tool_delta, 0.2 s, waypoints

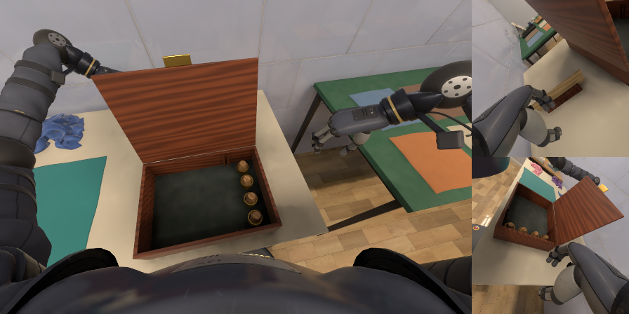R 252 363 256, 0 100 0, -98 0 21, 49, tips 15 15 125, 24 79 125, 7 79 125, -10 40 66, -22 39 59. L -359 402 474, 0 100 0, -98 0 -19, 40, tips 15 -19 124, 23 -75 125, 6 -75 125, -10 -40 66, -21 -39 60. Base. Head 0 57. Camera 554, 0 84 54, 100 0 0

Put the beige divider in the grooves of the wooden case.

R500500500500500500501i500500500r500500500l500500500 L500457506500499500501t500501500i500501500r500500500l500500500 B500500500
